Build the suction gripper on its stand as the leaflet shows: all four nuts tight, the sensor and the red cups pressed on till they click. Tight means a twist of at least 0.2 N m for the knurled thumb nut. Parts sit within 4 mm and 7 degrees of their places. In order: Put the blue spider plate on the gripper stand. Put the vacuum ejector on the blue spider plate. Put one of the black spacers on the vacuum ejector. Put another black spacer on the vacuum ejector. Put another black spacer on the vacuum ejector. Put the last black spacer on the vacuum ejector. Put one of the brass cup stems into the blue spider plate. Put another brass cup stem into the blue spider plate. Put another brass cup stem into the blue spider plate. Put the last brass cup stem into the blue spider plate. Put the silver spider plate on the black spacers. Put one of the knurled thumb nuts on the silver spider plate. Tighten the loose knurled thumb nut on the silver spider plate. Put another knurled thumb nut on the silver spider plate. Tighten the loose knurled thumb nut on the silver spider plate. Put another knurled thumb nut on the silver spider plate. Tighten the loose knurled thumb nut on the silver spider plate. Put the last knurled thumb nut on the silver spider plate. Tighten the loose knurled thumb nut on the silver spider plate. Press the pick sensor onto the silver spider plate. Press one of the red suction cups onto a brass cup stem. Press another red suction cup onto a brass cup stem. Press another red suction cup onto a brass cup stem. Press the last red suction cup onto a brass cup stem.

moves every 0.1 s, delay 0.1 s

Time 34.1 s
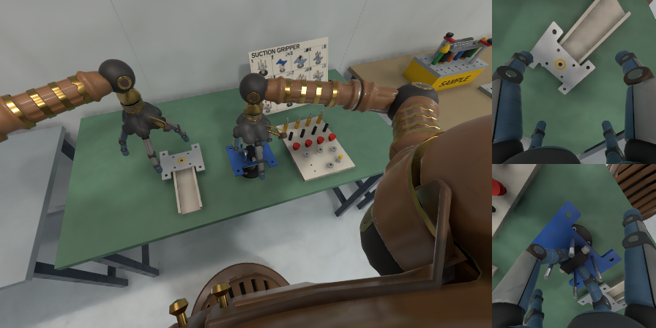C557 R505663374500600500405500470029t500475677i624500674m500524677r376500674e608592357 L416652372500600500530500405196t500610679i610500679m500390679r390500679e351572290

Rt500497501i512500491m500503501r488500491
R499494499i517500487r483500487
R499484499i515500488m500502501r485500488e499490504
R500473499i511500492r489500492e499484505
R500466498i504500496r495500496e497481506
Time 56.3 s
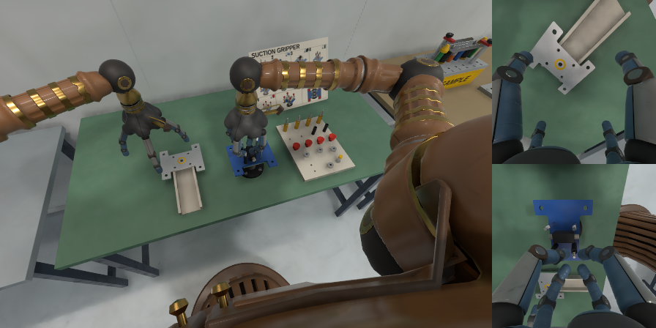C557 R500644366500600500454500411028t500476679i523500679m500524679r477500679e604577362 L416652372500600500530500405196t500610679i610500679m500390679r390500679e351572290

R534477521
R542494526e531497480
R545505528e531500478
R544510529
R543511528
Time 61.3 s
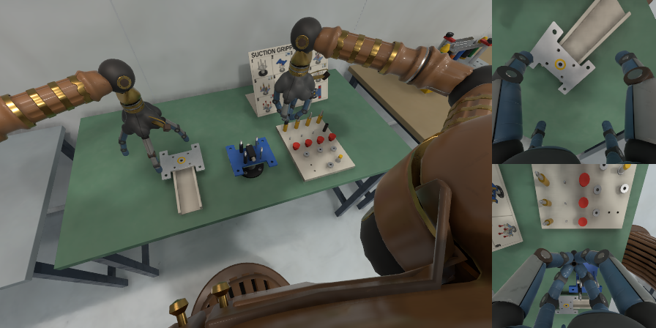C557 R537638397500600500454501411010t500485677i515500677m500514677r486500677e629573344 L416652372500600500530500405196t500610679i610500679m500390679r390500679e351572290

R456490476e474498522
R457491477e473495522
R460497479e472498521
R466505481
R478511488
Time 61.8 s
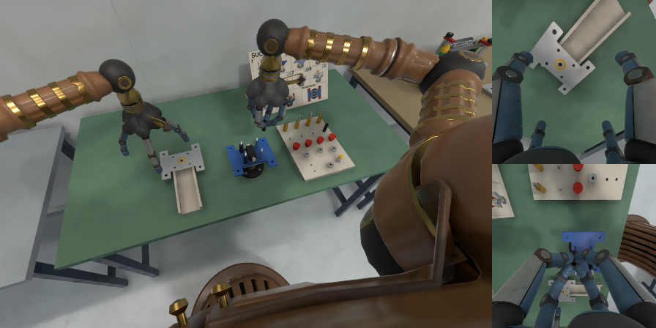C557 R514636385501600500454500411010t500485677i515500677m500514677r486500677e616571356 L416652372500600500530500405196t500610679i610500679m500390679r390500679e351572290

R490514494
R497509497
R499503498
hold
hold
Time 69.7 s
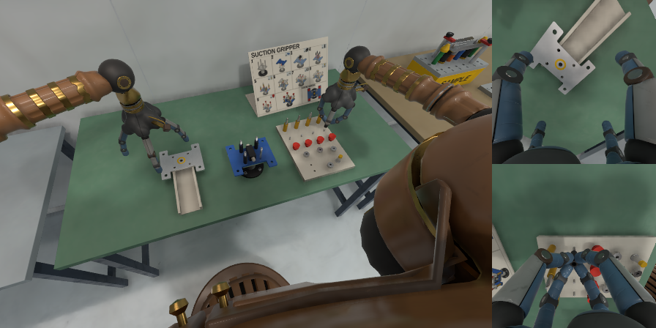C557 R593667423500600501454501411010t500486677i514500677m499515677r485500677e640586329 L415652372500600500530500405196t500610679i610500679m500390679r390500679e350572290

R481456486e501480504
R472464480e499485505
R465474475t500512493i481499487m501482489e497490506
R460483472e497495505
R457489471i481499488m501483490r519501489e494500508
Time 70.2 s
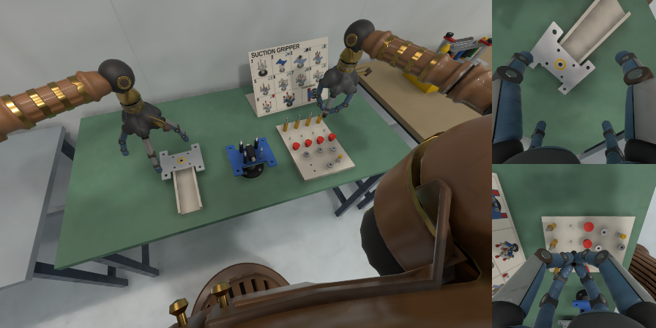C557 R581646415500600501454501411010t500486677i514500678m499515677r485499677e642575329 L415652372500600500530500405196t500610679i610500679m500390679r390500679e351572290

R456492470e492500511
R456492470e491501512
R457492470e489500514
R457492470e487499516
R456492470e484500519
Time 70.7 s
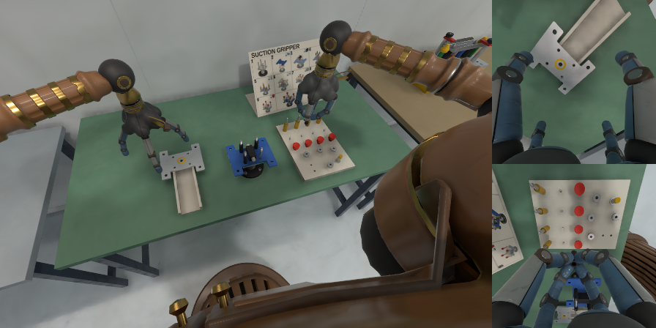C557 R558641399501600501454501411010t500486677i514500677m500515677r485500677e639574333 L415652372500600500530500405196t500610679i610500679m500390679r390500679e351572290

R456491470e483500520
R457492470e481500521
R457492471e478500523
R457492471e474500525
R457493471e474498525
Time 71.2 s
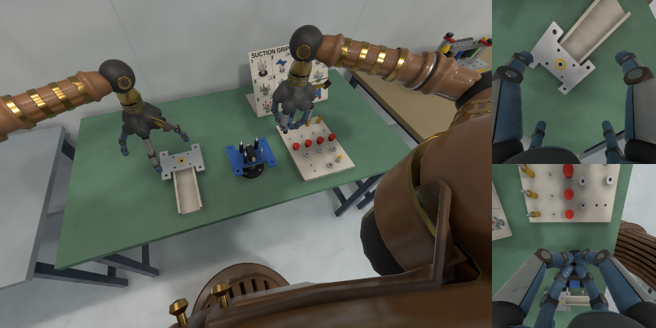C557 R534637383500600501454501411010t500486677i514500677m500515677r485500677e630573343 L416652372500600500530500405196t500610679i610500679m500390679r390500679e351572290

R460497472
R465503475
R477510483
R489514492
R496510496
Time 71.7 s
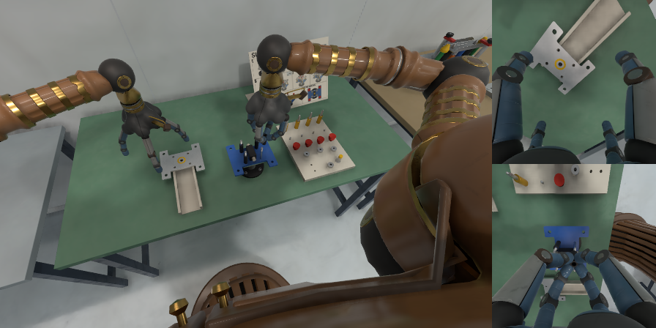C557 R515638370501600501454501411010t500486677i514500677m500515677r485500677e618574354 L416652372500600500530500405196t500610679i610500679m500390679r390500679e351572290

hold
hold
hold
R500499499
hold
R500500500
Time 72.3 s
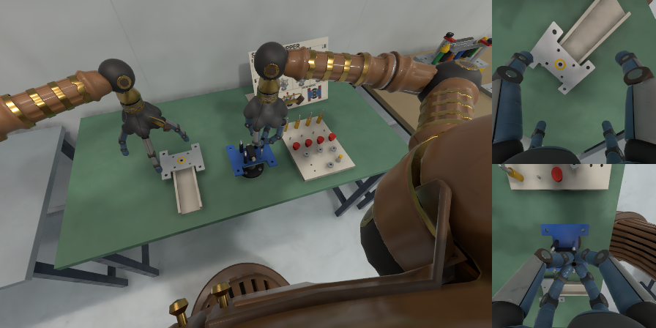C557 R514640370500600500454500411010t500486677i514500677m500515677r485500677e617576354 L416652372500600500530500405196t500610679i610500679m500390679r390500679e351572290

R500502500
R500503499
R500503499
R500503499
R500503498
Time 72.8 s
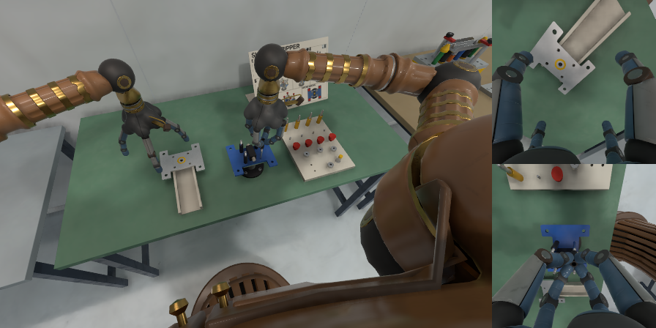C557 R514642370500600500454500411010t500486677i514500677m500515677r485500677e617577354 L416652372500600500530500405196t500610679i610500679m500390679r390500679e351572290

R500503498
R500502499
hold
hold
R499508498
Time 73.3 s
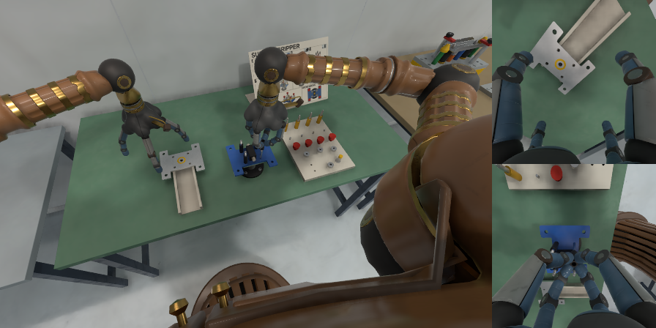C557 R514643370500600500454500411010t500486677i514500677m500515677r485500677e617578354 L416652372500600500530500405196t500610679i610500679m500390679r390500679e351572290

R499517498i481500489m500483490r518500489
R500524499e498512499
R500527499e498511499
R500523499e497512499
R500516499t500509495i486500492m500487493r514500492
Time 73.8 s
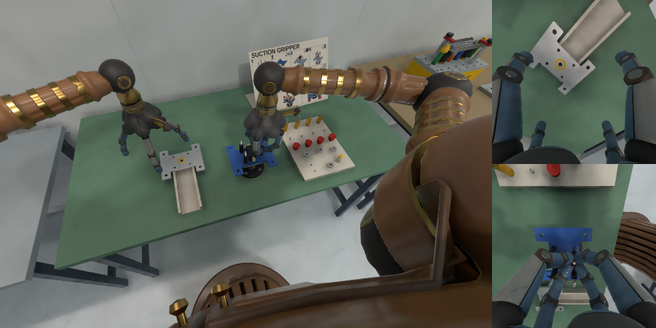C557 R514654370500600500454500411010t500486677i514500678m500515677r485500677e617583353 L416652372500600500530500405196t500610679i610500679m500390679r390500679e351572290

R500509499t500503499i495500498m500496498r505500498
R500505498t500499500i501500500m500501500r499500500
Rt500499500i501500500r499500500
Rt500498499i502500499m500501499r498500499
Rt500498499i502500499m500502499r498500499
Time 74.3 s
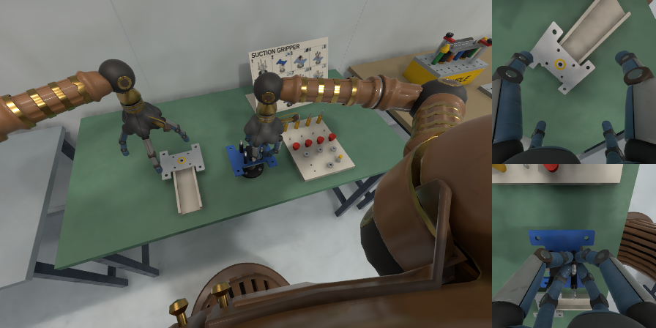C557 R514659370500600500454500411014t500484678i516500678m499517677r483500678e617586352 L416652372500600500530500405196t500610679i610500679m500390679r390500679e351572290

Rt500495500i506500500m500505500r495500500
Rt500495501i506500501m500506501r495500501
R499497499t500495501i506500501m500506502r495500501
R499488499t500496501i505500501r495500501
R500478499t500497501m501503501
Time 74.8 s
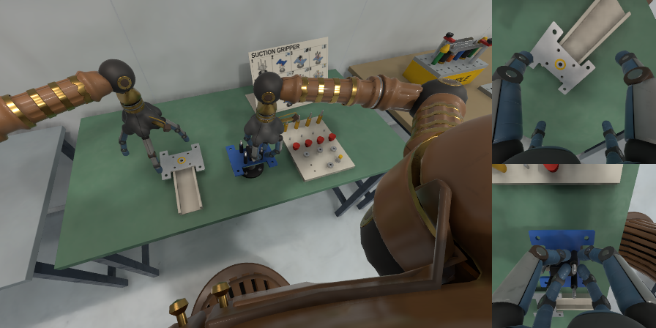C557 R514659370500600500454500411027t500477678i523500678m499523678r477500678e617586352 L416652372500600500530500405196t500610679i610500679m500390679r390500679e351572290

R500467499
R501458501t500499500
R505456508t500499500e502474503
R511460517e505474500
R518476529
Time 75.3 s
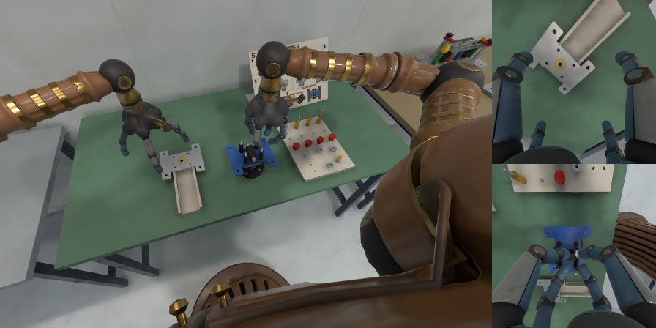C557 R516639373500600501454501411031t500475679i526500679m500525679r475500678e618576354 L416652372500600500530500405196t500610679i610500679m500390679r390500679e351573290

R523493537
R525506541
R525513541
R524515540e503505497
R523515539e501503499
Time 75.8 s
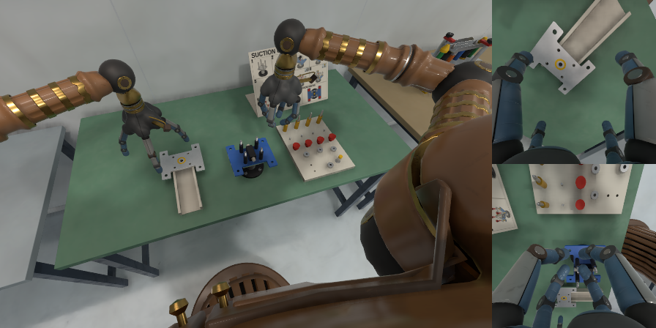C557 R528639394500600499454499411032t500474679i526500679m500526679r475500678e623574350 L416652372500600500530500405196t500610679i610500679m500390679r390500679e351573290

R524515539
R524516539
R523519538
R521523535
R517529528e492510505
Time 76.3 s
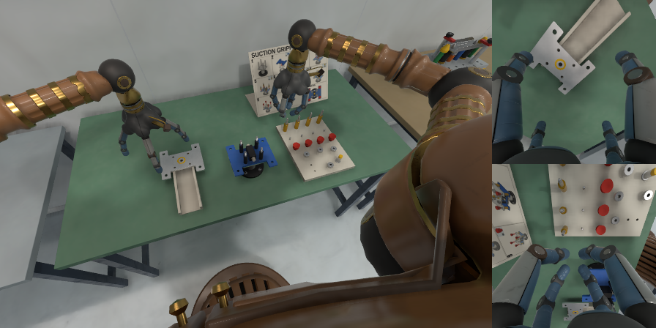C557 R542648416500600499454499411032t500474679i526500679m500526679r475500678e623577349 L416652372500600500530500405196t500610679i610500679m500390679r390500679e351572290

R511534518
R505536509
R501536503
R499530499
R499521498
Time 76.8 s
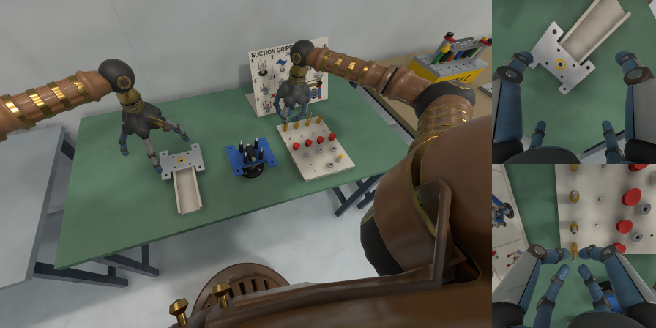C557 R546667424500600500454499411032t500474679i526500679m500526679r475500678e620586350 L416652372500600500530500405196t500610679i610500679m500390679r390500679e351572290

R500510498
hold
R499499499
R499499499500500500500
hold
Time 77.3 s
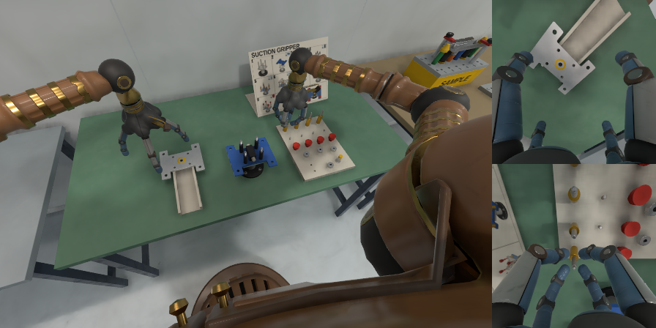C557 R546671424500600500454500411032t500474679i526500679m500526679r475500678e619589349 L416652372500600500530500405196t500610679i610500679m500390679r390500679e351572290

R499501499
R499507499
R499514498e494505503
R500516498
R500514499t500502500i497500500m500498500r502500500
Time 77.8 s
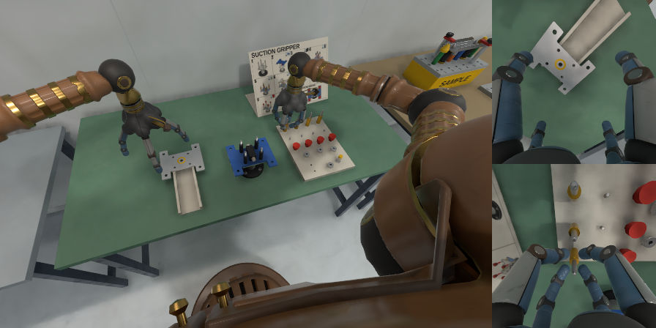C557 R546676424500600500454500411032t500474679i526500679m500526679r475500678e619591349 L416652372500600500530500405196t500610679i610500679m500390679r390500679e351572290

R499509499t500505500i495500500m500495500r504500500
R499504499i495500500
R500501498t500505500i494500500m500495500r504500500
Rt500504500m500495500r504500500
Rr504500500
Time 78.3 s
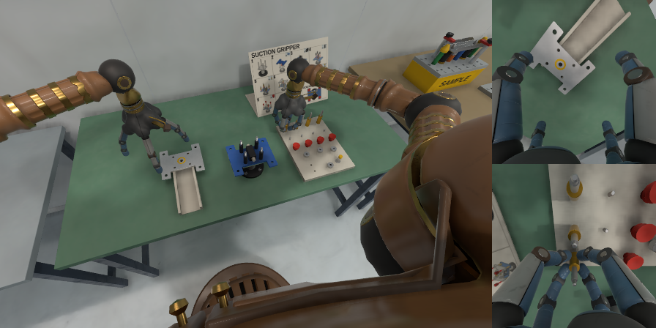C557 R546680424500600500454500411020t500480679i520500679m500520679r479500679e618593349 L416652372500600500530500405196t500610679i610500679m500390679r390500679e351572290

Rt500504498i492500496m500493497r506500497
Rt500508495i486500492m500487492r511500493
R499497499
R499487499i489500494m500490494r509501495
R500475499i488500493m500489494r510501495
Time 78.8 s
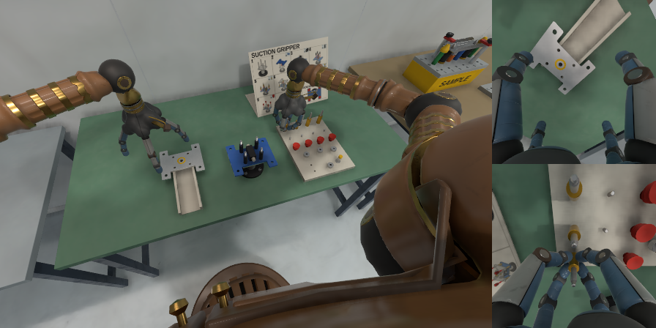C557 R546680424500600500454500411015t500482678i517500678m500517678r482499677e618593349 L416652372500600500530500405196t500610679i610500679m500390679r390500679e351572290

R500463498t500509495i486499492m500487492r512501493
R498453498t500510494i484499491m500485491r514500492e501476506
R493450495t500512493i482499489m500483489r516500490e500472507
R487451491500501500500t500513492i479500487m500480488r519500489
R478458485499506500500t500515491i477500485m500478486r520501487
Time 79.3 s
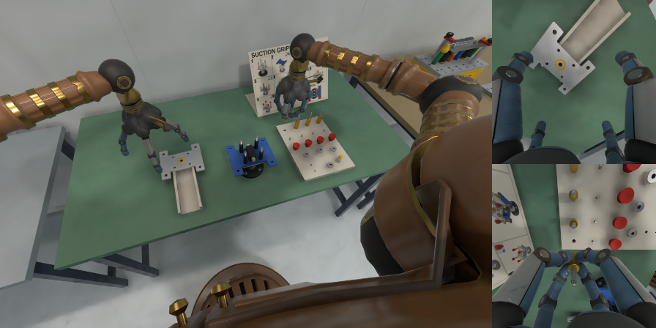C557 R544657423500600501454501411014t500483678i517500678m500517677r483499677e621582350 L416652372500600500530500405196t500610679i610500679m500390679r390500679e351572290

R471467480499512500500r521501487
R464478475500515500500t500516491i476499485m501477486r522501487e485494512
R459486472499516500500t500516490m501477485e483496513
R456489471499516500500e478497516
R456491470499515500500
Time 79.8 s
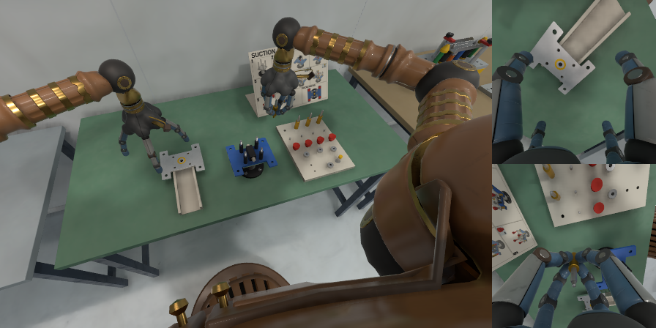C557 R526644410500600500433500426014t500483677i516500678m500517677r483500677e616576354 L416652372500600500530500405196t500610679i610500679m500390679r390500679e351572290

R456491470500515500500t500515491r521500487
R456491470500515500500e473501516
R456491470499515501500e471500516
R457492470499516501500e468501516
R457495470500516500500e466501516
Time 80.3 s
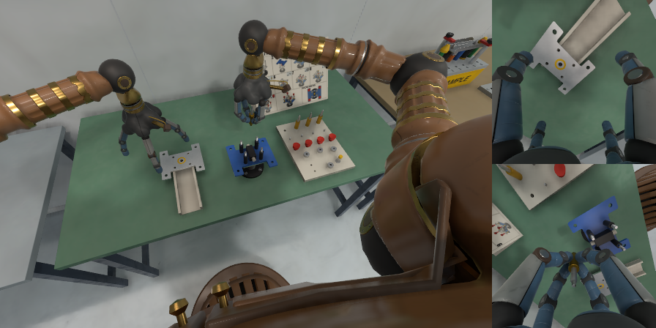C557 R502640394500600500414500449014t500483677i516500678m500517677r483499677e603576363 L416652372500600500530500405196t500610679i610500679m500390679r390500679e351572290

R459499472500515500500
R467510477499512501500
R476523482499508501500
R487533490500504500500
R495536495e494519499
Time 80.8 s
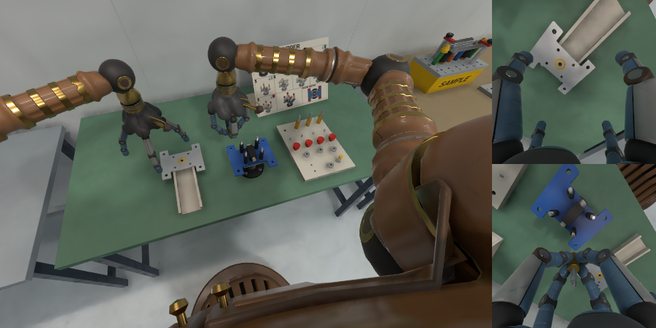C557 R484646382501600500405501469014t500483677i516500678m500517677r483499677e588580369 L416652372500600500530500405196t500610679i610500679m500390679r390500679e351572290

R499530498500500501500e499517497
R501521499e500513497
R501511499e499506499
hold
hold
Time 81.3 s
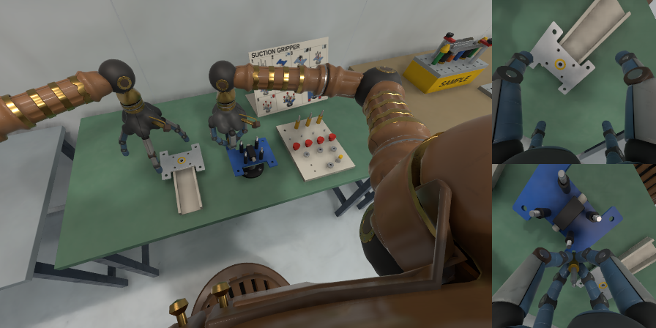C557 R483659382500600500405500470014t500483677i516500678m500517677r483499677e587588368 L416652372500600500530500405196t500610679i610500679m500390679r390500679e351572290

hold
hold
hold
hold
R501499499
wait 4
R501499498
R501500498
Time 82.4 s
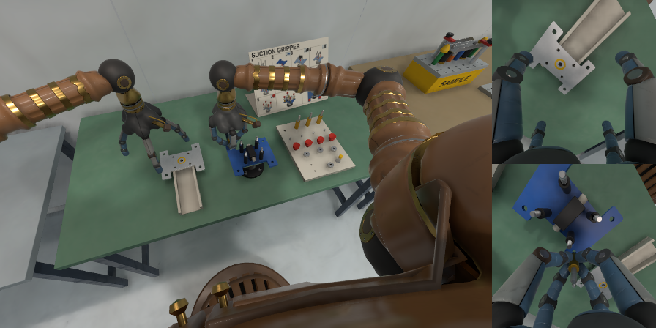C557 R484659382500600500405500470014t500483677i516500678m500517677r483499677e587588368 L416652372500600500530500405196t500610679i610500679m500390679r390500679e351572290

R500502499
R500504499
R500505499
R500504499
R500504499
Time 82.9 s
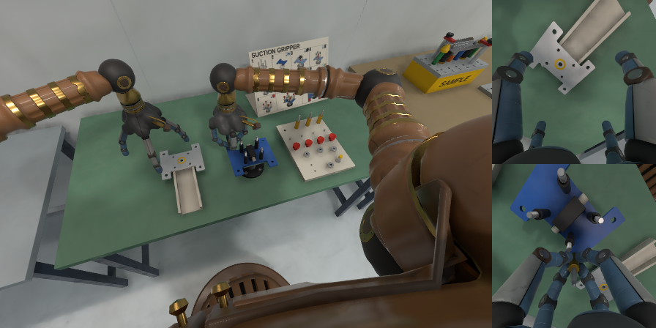C557 R484661382500600500405500470014t500483677i516500678m500517677r483499677e587589367 L416652372500600500530500405196t500610679i610500679m500390679r390500679e351572290

R500504499
R500504498
R500503498
hold
hold
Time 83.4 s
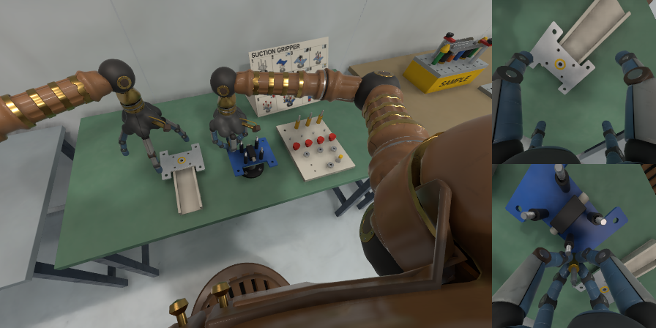C557 R484663382500600500405500470014t500483677i516500678m500517677r483499677e587590367 L416652372500600500530500405196t500610679i610500679m500390679r390500679e351572290

R500499499500498500500t500512493i482499489m500483490r516500491
R500499499500497500500t500504498i494500497m500494497r505500497
Rt500499500i501500500m500501500r499500500
R500498499t500499500i501500500m500501500r499500500
R501489499t500498500i502500500m500501500r499500500
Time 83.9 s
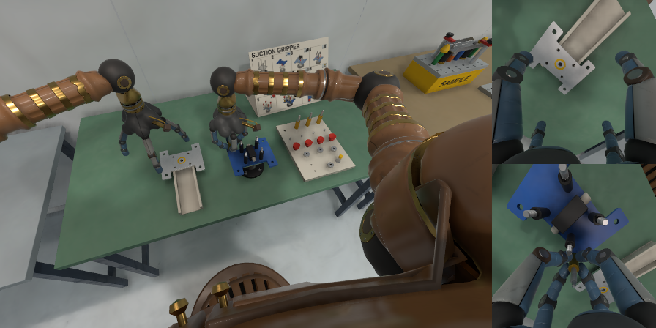C557 R484663382500600500406500467017t500482678i518501678m500519678r481499677e587590367 L416652372500600500530500405196t500610679i610500679m500390679r390500679e351572290

R501477499t500498499i502500499m500502499r498500499
R500465499t500496499i504500499m500504499r496500499e498480505
R500457499t500497500i503500500r497500500
R501451500t500497501i504500501m500504501r497500501
R505451502500499500500t500498501i503500501r498500501
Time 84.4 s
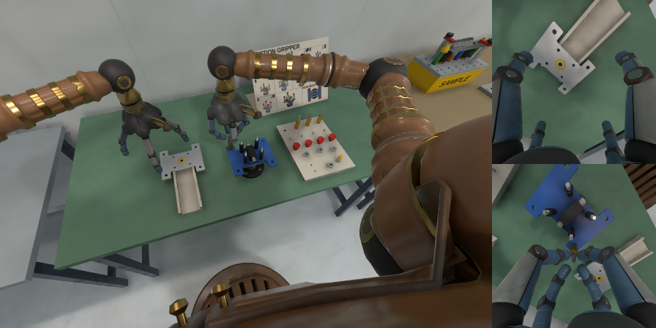C557 R484646382500600501406500467025t500477677i522501678m500522677r478499677e588582369 L416652372500600500530500405196t500610679i610500679m500390679r390500679e351572290

R515457508500497500500t500498501i503500501m500502501r498500501e508475500
R526467514499494500500t500498501m500502501r498501502
R536483520499490500500
R542498524500487499500
R543508525500487499500e529502486
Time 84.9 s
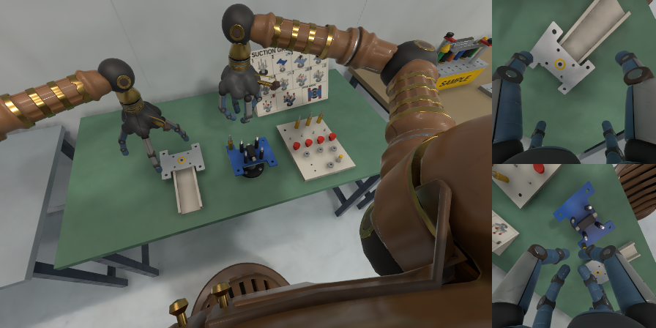C557 R497629390500600500410500456031t500475679i525501679m500525678r475500679e596572367 L416652372500600500530500405196t500610679i610500679m500390679r390500679e351572290

R543512525500488500500
R542513525500488500500
R542513524500488499500
R542513524501489499500e520502487
R542513524501489500500
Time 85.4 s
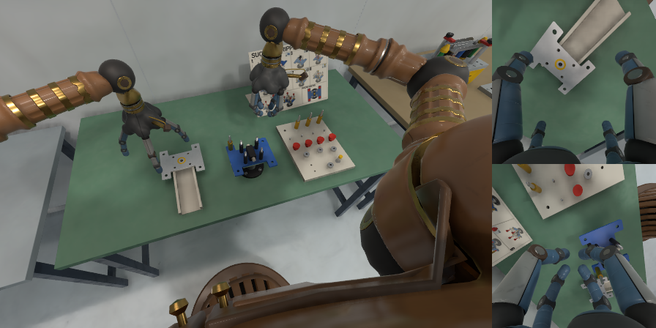C557 R520637404500600499423499436031t500475679i525501679m500525679r475500679e612576358 L416652372500600500530500405196t500610679i610500679m500390679r390500679e351572290

R542512524501488500500
R542512523501488499500
R541512524501488499500e511501491
R541513524501488500500e510500492
R540515523501488500500
